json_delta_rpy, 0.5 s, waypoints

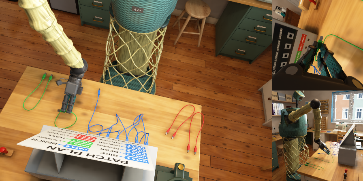R 683 -244 110, 76 -9 -64, -65 -9 -76, 11. Base. Camera 1090 76 1146, -50 1 -86, -19 98 12

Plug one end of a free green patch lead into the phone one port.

{"arm": {"position": {"x": 32.8, "y": 48.1, "z": -2.4}, "rotation": {"roll": 2.7, "pitch": -16.5, "yaw": 33.5}, "grip": 0.00}}
